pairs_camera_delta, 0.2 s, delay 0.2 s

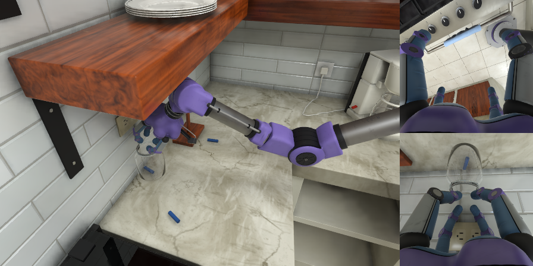R -182 25 904, -54 50 68, -81 -8 -59, 35, tips 0 -28 179, 28 0 179, 0 27 179, -28 0 179. L 228 417 144, 2 80 60, -1 -60 80, 195, tips 0 110 179, 110 0 179, 0 -110 179, -110 0 179. Camera 726, -2 -80 -60

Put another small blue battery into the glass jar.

R: position x=+34 y=+34 z=-69 rotation rx=-1.5 ry=+2.9 rz=+2.4 grip=+1 thumb thumb_x=+0 thumb_y=+0 thumb_z=+0 index index_x=-2 index_y=+0 index_z=-1 middle middle_x=+0 middle_y=+0 middle_z=+0 ring ring_x=+0 ring_y=+0 ring_z=+0 | L: position x=+0 y=+0 z=+0
